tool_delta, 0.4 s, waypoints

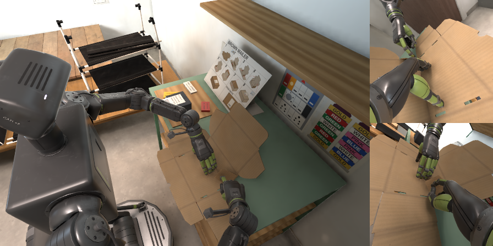R 158 801 339, 2 97 24, 3 -24 97, 0, tips 33 78 95, 29 111 119, 6 40 64, -10 38 59, -22 38 54. L 67 816 499, 11 99 3, -42 2 91, 96, tips 15 13 123, 21 -105 124, 4 -106 125, -13 -107 122, -28 -104 102. Base. Camera 1611, -1 74 68, 100 1 0

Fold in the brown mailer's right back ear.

R496523511498473493500t500500500i500502500m500500500r500500500l500500500 L502502509496501500500t501500501i500499500m499499502r500500499l500500500 B500500500
